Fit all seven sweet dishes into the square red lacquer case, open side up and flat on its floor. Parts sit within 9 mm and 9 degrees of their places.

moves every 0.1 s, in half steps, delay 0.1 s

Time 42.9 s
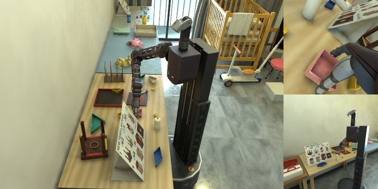C536 R501796600499600500493500400081t512491603i519586605m505589605r492534555l482533550e499717679

Rt500503500i501505498m500495500
Rt500499500m500495500
Rm500495500
Rm500495500
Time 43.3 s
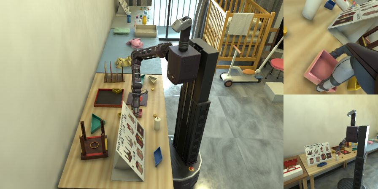C536 R501796600499600500493500400075t512495604i520583606m505582605r492534555l482533550e499717679

Ri500504499m500495500
Rm500495500
Rt500504501i500502499m500499500
Rt500511502i500497501m500497500r500500499l500500499
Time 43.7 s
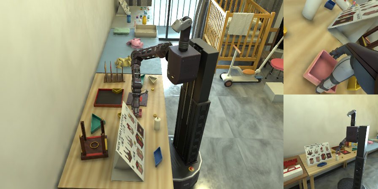C536 R501796600499600500493500400076t512493604i520586605m505577605r492534555l482533550e499717679

Rt500517503i500494502m500495500r500500497l500500498
Ri500494501m500492499
Ri500495501m500490499l501500498
R502488500m500488499r500500498l501500498
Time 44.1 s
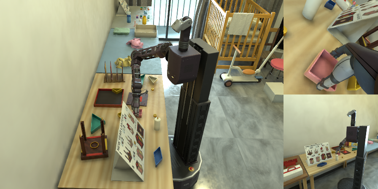C536 R501796600499600500493500400070t513498606i520582607m505579605r492534553l482533548e499717679

R500464502r500500498
R494442508500506500500r500500498l500500498
R489428518500516500500
R477432531500528500500i500498500r499500498l500500498
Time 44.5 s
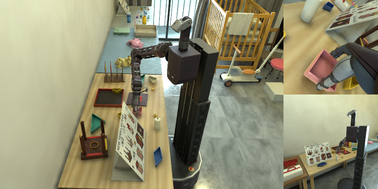C536 R500790601499600500492500400070t513497605i520581607m505579605r492534551l483533546e498714682

R465448545500540500500
R456466553500550498500
R450478557500556498500t499512501r500501499l500501499
R448486558500560500500
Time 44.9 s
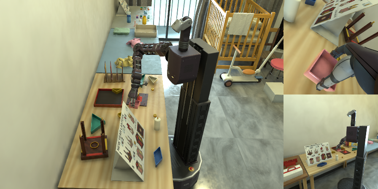C536 R494779609500600500467500406069t513497605i520580606m505579605r492533549l482533544e504707692

R448490558500562500500
R448494556500562500500
R448496554500562500500r500501499l500501499
R448498554500564500500
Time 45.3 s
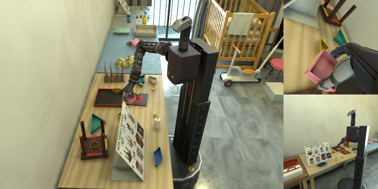C536 R483777621501600500431500427069t512498605i520580606m505579605r492534548l482534544e510704698

R449498551502564500500e502492504
R449498551502564500500
R451500549502562500500
R453500551500562502500
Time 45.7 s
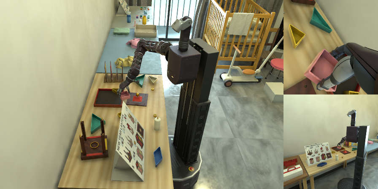C536 R473777632501600500407501464069t512498605i520580606m505579605r492535547l482535543e511703699

R454502553500564502500
R452502555502564500500
R450502555502562500500
R448504556502562500500
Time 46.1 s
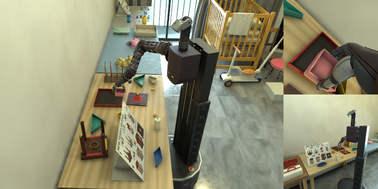C536 R463777643501600499400501508069t512498605i520580606m505579605r492535547l482535543e510704698

R446508558502562500500
R444512556502560500500
R442516554502554500500e475516473
R443520544502546502500
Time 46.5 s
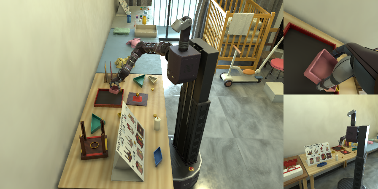C536 R452779655501600500412501548069t512498605i520580606m505579605r492535547l482535543e507707695

R451526533502538502500
R467524519502526500500
R484512508500512500500
hold
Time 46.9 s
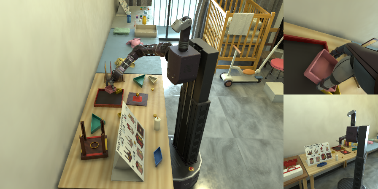C536 R442784662501600500429501570069t512498605i520580606m505579605r492535547l482535543e503711689

R504498500500500502500
hold
R502500498
R500500498502500500500
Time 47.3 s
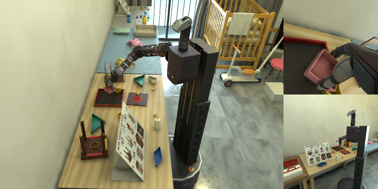C536 R441784662501600500430501571069t512498605i520580606m505579605r492535547l482535543e503711688

R500502498504500498500
R498502500506500496500
R498506500506498498500t498511502i500498501r500501499
R500508500
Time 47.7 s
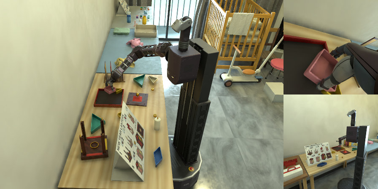C536 R441785662502600502430500571069t512498605i520580606m505579605r492535547l482535543e502712687

R502512498
R502512498
R502512498
R502510500t501513501
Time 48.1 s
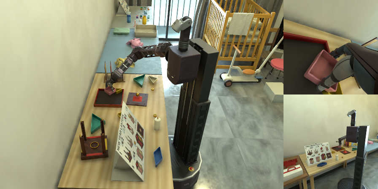C536 R441787663502600504429499571070t511497605i520581607m505578605r492536547l482535543e502713686

R502510500
R502510500
R502510498
R502512498
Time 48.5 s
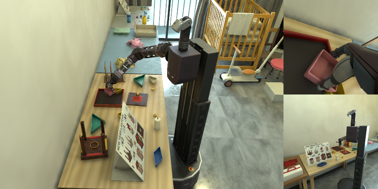C536 R441790663502600504429499571069t512498605i520581607m505578605r492536547l482535543e502715685

R502512498
R502510498
R502510498
R500510500
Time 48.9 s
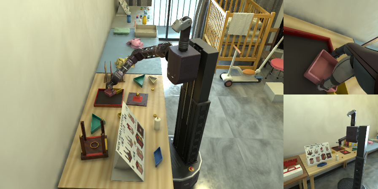C536 R441792663502600504429499571069t512498605i520581607m505578605r492536547l482535543e502716684

R500510500
R502506498
hold
R502502498
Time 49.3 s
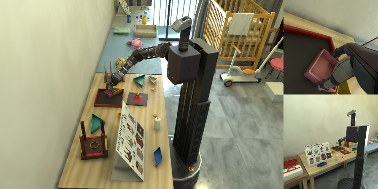C536 R441794663502600504429499571069t512498605i520581607m505578605r492536547l482535543e502717683

hold
hold
R502498498
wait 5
Rt500506501i500498500m500494500
R502498498t501500500i500499500m500499500
R502494498t500498500i500502499m500502500
R500490498t500496500m500504500
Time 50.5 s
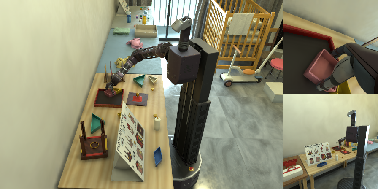C536 R441794663502600504429499571070t513497605i520580607m505578605r492536547l482535543e502717684

R498472500500498500500t500495499i500504499m500511500r500499501l500500501
R502456500500494500500t500495499i500505499r500498505l500499504
R522452497500484500500i500505499r500499504
R546460491500474498500i500504499r500499503l500499502
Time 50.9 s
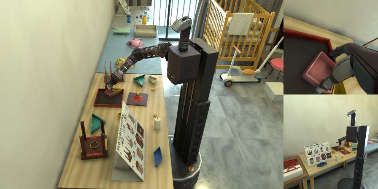C536 R441789663502600504428499569081t513491604i520585606m505588606r492535548l482534544e502715686

R568472484502462496500r500500504l501499503
R577482480502454496500
R583484478502448498500r500500504l501499502
R585478474500444498500l500500502
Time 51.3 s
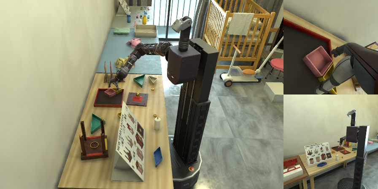C536 R452783660503600505413500550081t513490603i520589605m505590605r492534553l482533548e508708695

R583468470498442498500
R575464468496444498500
R547474479496464500500
R518490489498484500500
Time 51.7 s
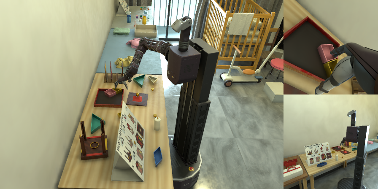C536 R468778655501600505401500513081t513490603i520589604m505590605r492534556l482533550e515699703

hold
hold
hold
hold
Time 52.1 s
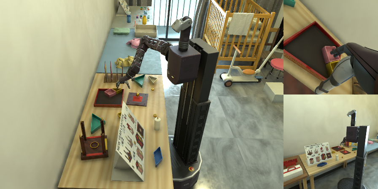C536 R470777654501600505400501506081t513490603i520589604m505590605r492534556l482533550e516697704

hold
B495496500
B487488500
R504498502 B478479500
B471472500
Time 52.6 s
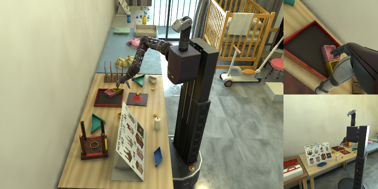C536 R471777655501600505400501506081t513490603i520589604m505590605r492534556l482533550e518697707

B464465501
B458460501
B454457501
B453456500
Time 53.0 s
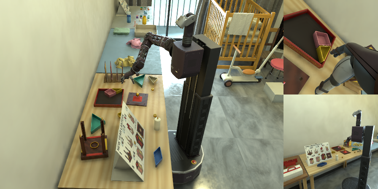C536 R480777675501600505400501506081t513490603i520589604m505590605r492534556l482533550e526697725

B453456500
B456459500
B460462501
B465467501
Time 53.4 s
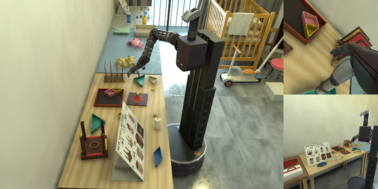C536 R493776700501600504400500506081t513490603i520589604m505590605r492534556l482533550e538697750

B471473500
B480481500
B489490500
hold
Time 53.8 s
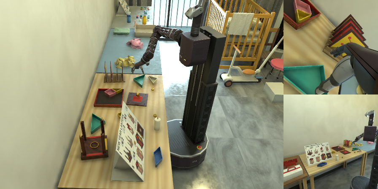C536 R500776716501600504400500506081t513490603i520589604m505590605r492534556l482533550e545697766

hold
hold
hold
hold
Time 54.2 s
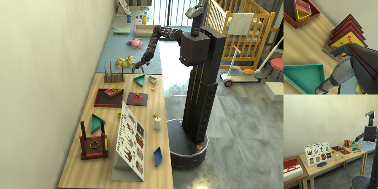C536 R500776716501600505400501506081t513490603i520589604m505590605r492534556l482533550e546697767

hold
hold
hold
R506512494498490500500
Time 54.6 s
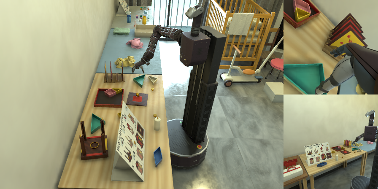C536 R500776716501600504400501506081t513490603i520589604m505590605r492534556l482533550e546697767

R512524492496480500500
R516530490496470500500
R514530488496468500500
R514530490496470500500
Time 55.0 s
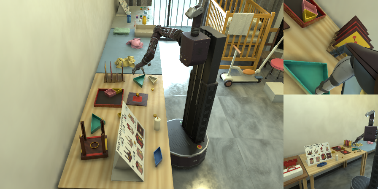C536 R502780715500600503400501494081t513490603i520589604m505590605r492534556l482533550e547698767

R512530490496474500500
R508520494498484500500
hold
R500500498500498500500
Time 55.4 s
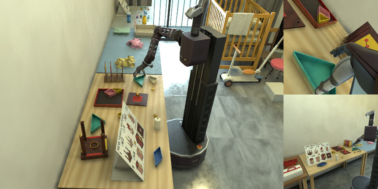C536 R504786713500600500403500477081t513490603i520589604m505590605r492534556l482533550e547699767

hold
hold
R500516496
R500534496498500502500
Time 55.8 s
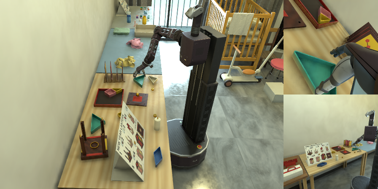C536 R504786713500600500403500476081t513490603i520589604m505590605r492534556l482533550e547699767

R500542496
R500536498
R502528498
R502520498
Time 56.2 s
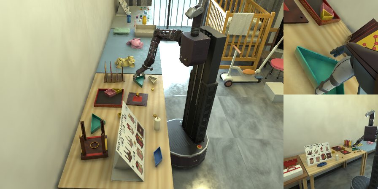C536 R504794713500600499403499476081t513490603i520589604m505590605r492534556l482533550e546704765

R500510498
hold
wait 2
Rt500509501i500495501m500495500
hold
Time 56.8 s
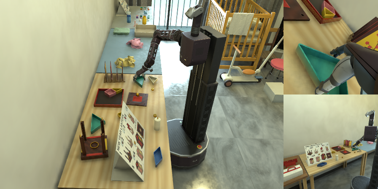C536 R504796713499600499403499476081t513490603i520589604m505590605r492534556l482533550e546706764

Rt500508501i500494501
Rt500499500i500495500m500501500
hold
Rt500503501i500502500m500499500
